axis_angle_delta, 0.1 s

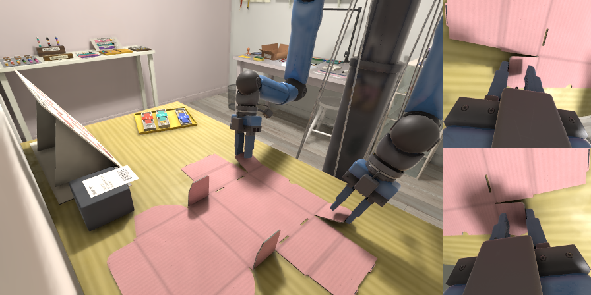R 439 -152 39, 28 23 -93, -6 -96 -26, 32. L 461 184 41, 25 -25 -94, -5 -97 25, 31. Base. Camera 972 285 467, -60 -61 -51, -72 70 2

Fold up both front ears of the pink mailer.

right position: 0.2 2.4 1.9; rotation: 0.99 -0.11 0.04 2.3; gripper: 3.0
left position: -0.2 -2.4 1.9; rotation: -0.98 0.17 -0.10 2.5; gripper: 3.0
base: 0.0 0.0 0.0
